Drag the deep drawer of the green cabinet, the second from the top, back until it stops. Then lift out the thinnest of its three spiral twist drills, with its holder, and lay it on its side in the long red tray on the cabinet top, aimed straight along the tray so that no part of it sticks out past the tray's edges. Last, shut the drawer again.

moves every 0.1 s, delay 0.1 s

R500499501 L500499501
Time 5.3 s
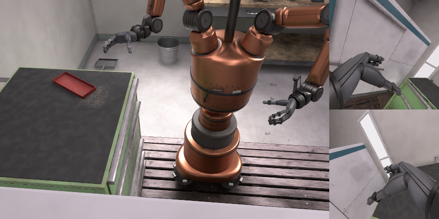C544 R453641485486520403401491512081t513490603i518589604m503590605r489590602e508576568 L598680441402519504506510599081t513510603i518411604m503411605r489410602e664614502

R500501499 L500501499
R500504504e499506499 L500504504e500506499
R500509506e500512500 L501509506e500512500
R501515504e500518500 L501514503e500517500
R501520501e499521498 L500519500e500521499
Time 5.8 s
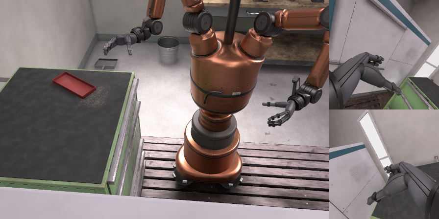C544 R454645486486521403401491512081t513490603i518589604m503590605r489590602e508581568 L599685441402519504506510599081t513510603i518411604m503411605r489410602e664618502

R500524500e496523496 L499524500e500525497
R499524501e495523495 L500525501e500526497
R500521502e497522497 L500521502e499523498
R500519502e499521499 L500519502e499521499
R501519501e499521499 L500518501e499521499
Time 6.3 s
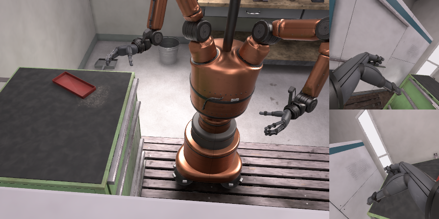C544 R454658485487521403401491512081t513490603i518589604m503590605r489590602e507593567 L598698441402519504506510599081t513510603i518411604m503411605r489410602e664631502

R500519501e499521498 L500519501e500522499
R500519501e499521499 L500519501e500521499
R499519502e499521499 L500519501e500522499
R500518501e500521499 L500518501e499521499
R500519501e499521499 L500519501e499521499
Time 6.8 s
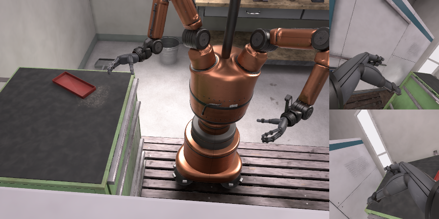C544 R454669485487521403401491512081t513490603i518589604m503590605r489590602e507604567 L598709441402519504506510599081t513510603i518411604m503411605r489410602e664642502

R500519501e498521499 L500519501e499522499
R500520501e498521498 L500519501e500522499
R500519502e499521498 L500519501e500521499
R500518502e500520499 L500518501e499521499
R500518501e500520499 L500518501e499521499
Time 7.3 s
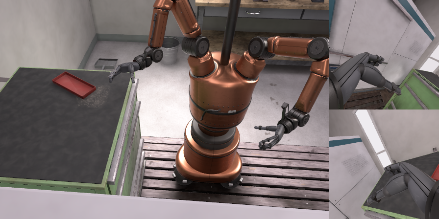C544 R454680485487521403401491512081t513490603i518589604m503590605r489590602e507615567 L598720441402519504506510599081t513510603i518411604m503411605r489410602e664653502

R500519501e499521499 L501519501e500521499
R500519502e499521499 L501519502e500522499
R501518501e499521499 L500518502e500521500
R500515502e502520501 L500514501e499518501
R500510501e503516503 L500509501e499513501
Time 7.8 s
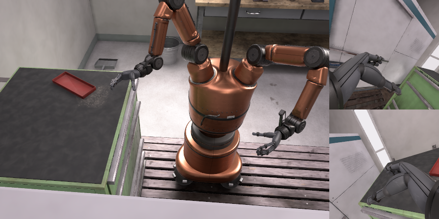C544 R454691485487521403401491512081t513490603i518589604m503590605r489590602e508626568 L599730441402519504506510599081t513510603i518411604m503411605r489410602e664663502

R500504502e501508501 L500504501
Re499502499
hold
hold
hold
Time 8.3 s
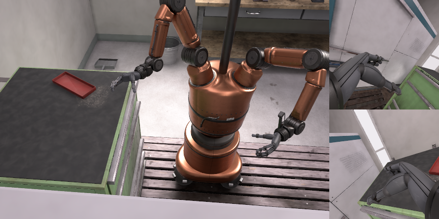C544 R454692485486521403401491512081t513490603i518589604m503590605r489590602e508628569 L599731441402519504506510599081t513510603i518411604m503411605r489410602e664665503

hold
Rt508504502i500503499m500501500
Rt534525500i501510495m500509498r500504499
Rt549551488i503523486m500520495r499513495
Rt541571470i504527480m500531486r497520490
Rt506575460m500529483r497522486
Rt486553469i502511490m500515489r497515489
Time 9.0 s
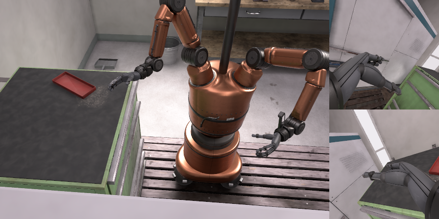C544 R454692485486521403401491512055t567546587i521611591m503615597r488606596e508628569 L599731441402519504506510599081t513510603i518411604m503411605r489410602e664665503

Rt485525484m501506494
Rt491507497i501501499m501500499
Rt497502500i499483509m500490507r500496503
Rt501499502i498462510m500468512r502479509
Rt502497502i498455501m500457506r503461507
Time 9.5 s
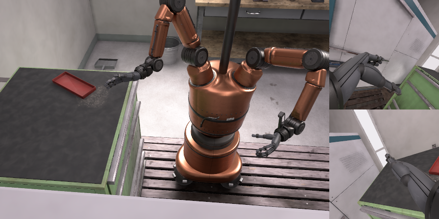C544 R454692485486521403401491512017t551584564i521608592m504620593r486614589e508628568 L599731441402519504506510599081t513510603i518411604m503411605r489410602e664665503

Rt504495503i499470495m500460498r503458499
Rt501498502m500476495r502470493
Rt501498501i500495497
Rm500495498
hold
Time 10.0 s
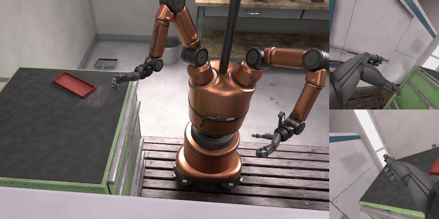C544 R454692485486521403401491512000t553581567i520569589m504572595r489566589e508628568 L599731441402519504506510599081t513510603i518411604m503411605r489410602e664665503

R502501498498500499500t501500500
R505503493496501497500
R510507486492502494500
R515510479488503491500
R521513475486503490500
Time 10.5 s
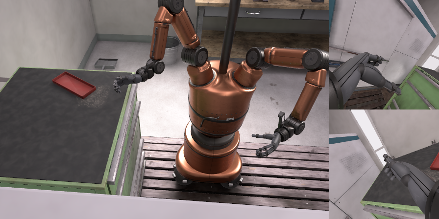C544 R457694481486513402401498514000t554580567i520568588m504571593r489566589e504630562 L599731441402519504506510599081t513510603i518411604m503411605r489410602e664665503

R527514474485503489500
R531517476485504489500
R532518477486504489500 L500499502
R530520479486504489500
R527521481486504489500
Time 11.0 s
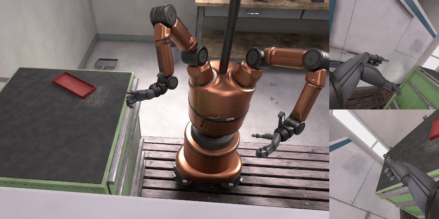C544 R472703467479491403404523518000t554580567i520568588m504571593r489566589e496640541 L598731441402519504506510599081t513510603i518411604m503411605r489410602e664665503

R524523483486505489500
R522523484486505489500
R520525486486506489500e494536462
R517526488486506489500
R510528491486506489500
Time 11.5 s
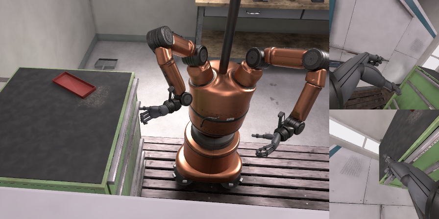C544 R484716458465472411414548519000t554580567i520568588m504571593r489566589e493657520 L599731441402519504506510599081t513510603i518411604m503411605r489410602e664665503

R504529493486507489500
R500530495487507489500
R498530497487507490500
R497532499487508490500
R497534501488509490500e503531484
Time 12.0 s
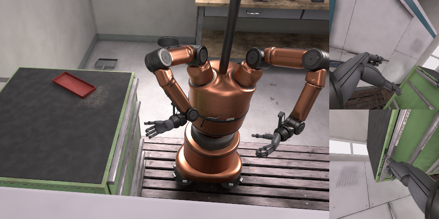C544 R484732455447460425428568514000t554580567i520568588m504571593r489566589e492677509 L598731441402519504506510599081t513510603i518411604m503411605r489410602e664665503

R496534503488510490500e510525483
R496535505488510490500e514522483
R495536507488510490500e513522485
R493536509488511491500e506527490
R489537512489512491500
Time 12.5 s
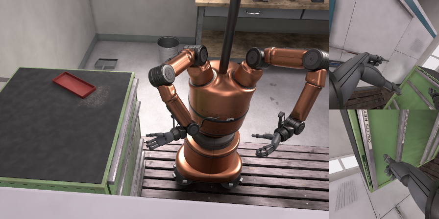C544 R481752458427457447445583509000t554580567i520568588m504571593r489566589e497690502 L598731441402519504506510599081t513510603i518411604m503411605r489410602e664665503

R485538515490513491500
R483538517490513492500
R483539519490514492500
R484539522491514493500
R486539524492515493500
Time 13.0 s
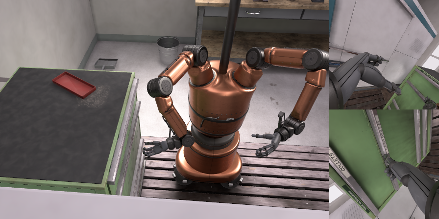C544 R472774467411462476460592505000t554580567i520568588m504571593r489566589e492708504 L598731441402519504506510599081t513510603i518411604m503411605r489410602e664665503

R493538525492515494500
R500536526493515495500
R504529522495513496500
R504520516496509497500
R503510510498505499500
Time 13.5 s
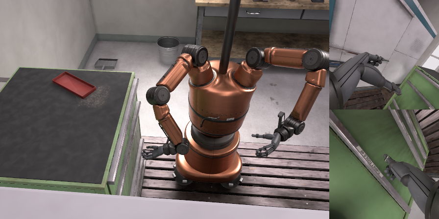C544 R470793480405469504470595503000t554580567i520568588m504571593r489566589e491722508 L598731441402519504506510599081t513510603i518411604m503411605r489410602e664665503

hold
hold
R500499500
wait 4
R500498502
R500497502
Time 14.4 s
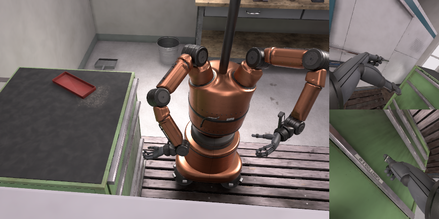C544 R471795482405470507470595503000t554580567i520568588m504571593r489566589e491723508 L598731441402519504506510599081t513510603i518411604m503411605r489410602e664665503

hold
hold
R485505502
R468510504
R459511505
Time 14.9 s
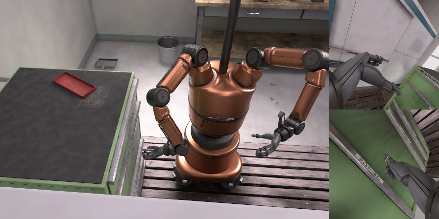C544 R466796482405470507470595503000t554580567i520568588m504571593r489566589e489724510 L599731441402519504506510599081t513510603i518411604m503411605r489410602e664665503

R459509504
R468501504
R478492503
R489483502
R499480501
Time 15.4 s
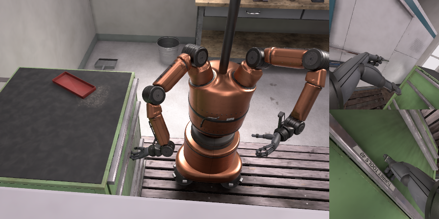C544 R449797484405470507470595503000t554580567i520568588m504571593r489566589e484721514 L598731441402519504506510599081t513510603i518411604m503411605r489410602e664665503

R506486500
R510494500
hold
Ri499498499r500498499
R507498500
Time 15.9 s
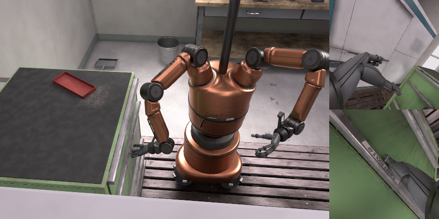C544 R450792484405469508469595503000t554580567i520569589m504571593r489568590e483719513 L598731441402519505507510599081t513510603i518411604m503411605r489410602e664665503

Ri499497498
Ri500496498r500496498
R508499499
R509499499i500496498r500496498
R510499499i500495498r500496498
R511499499r500495498
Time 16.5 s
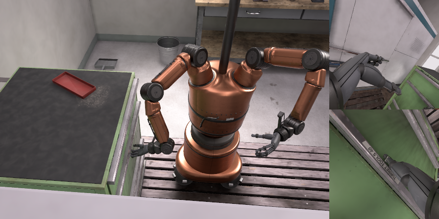C544 R450792484406468508468595503000t554580567i519570589m504571593r489568589e484719513 L598731441402519504506510599081t513510603i518411604m503411605r489410602e664665503

R512499499
R513499499
R514499498i500494497r501494498
R514499498
R515499498499499496500
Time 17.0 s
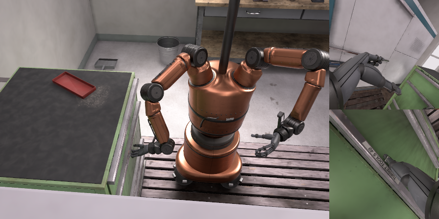C544 R451792484406467508467594503000t554580567i519569589m504571593r489568589e484719513 L598731441402519504506510599081t513510603i518411604m503411605r489410602e664665503

R516499498i501493497
R517499498r501493498
R518499498r501493497
R518499498i500492496r500492497
R519499498
R520499498r500491497
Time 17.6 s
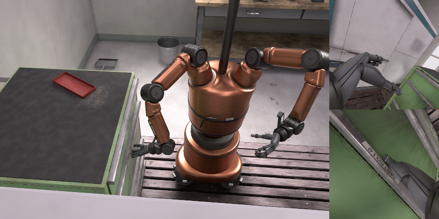C544 R451792484406466508466594503000t554580567i520570589m504571593r488568589e484719513 L598731441402519504506510599081t513510603i518411604m503411605r489410602e664665503

R521499498i500491495
R522499498r501491496
Rr501490496
R523499497i500490495
R524499497i500490494
Rr501489496
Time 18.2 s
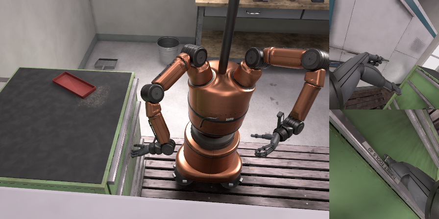C544 R451792484407465509465594503000t554580567i519570589m504571593r488568589e485720512 L597731441402519504506510599081t513510603i518411604m503411605r489410602e664665503

R503496501500500500500i500489494r501489495
hold
Ri500492495
Ri500493496r501490497 L501498502
R506495501r501491498
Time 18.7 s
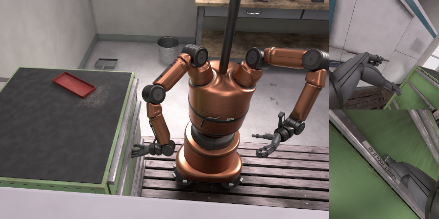C544 R451792484407463508463593504000t554580567i519566586m504571593r489566587e485721512 L598731441402519504506510599081t513510603i518411604m503411605r489410602e665665503

R505495501i500494497 L502499502
R505496500499500499500i500494498r501491499 L503499502
R504497500
Ri500495499 L502498502
R503497500r501493499
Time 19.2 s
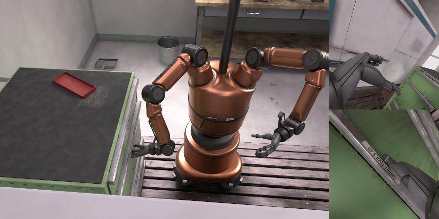C544 R451793484407464508464593504000t554580567i520565586m504571593r489564587e485721512 L598732441402519504507510599081t513510603i518411604m503411605r489410602e664665503

R505496499499499496500i500496499r500493500
R507495498498498493500i500497499r500494500
R508495498498499494500i500498499
R509496498r500494499
R510496498r500494498 L502499501
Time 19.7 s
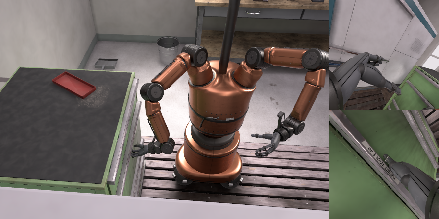C544 R451793484405470508470595503000t554580567i520566588m504571593r489564589e483719513 L598731441402519504507510599081t513510603i518411604m503411605r489410602e664665503

R511496498i499497498r500495498
R511497498
hold
R511497497i500497497
hold
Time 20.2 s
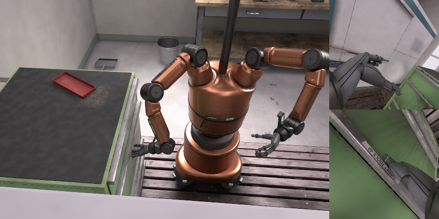C544 R451793484405469508469595503000t554580567i519567588m504571593r489566589e484719513 L598731441402519504506510599081t513510603i518411604m503411605r489410602e664665503

R512497497
hold
R512498497r500494497
R513498497
hold
